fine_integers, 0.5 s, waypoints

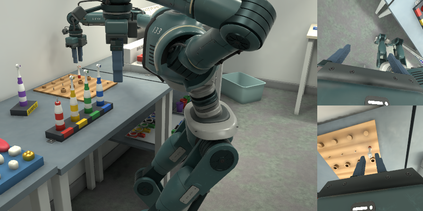R 477 -547 907, 0 1 -100, -50 -87 0, 28. L 233 345 1138, 0 0 -100, 0 -100 0, 110. Base. Camera 199 1117 1381, -7 -91 -40, -100 8 1
47659,-54694,90731,-30310,8057,33,2831,23347,34503,113805,31414,0,6,11000,0,0,0

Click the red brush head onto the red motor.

47716,-54597,82679,-30319,8074,-34,2831,23336,34524,113793,31414,1,1,11000,-12,-5,0
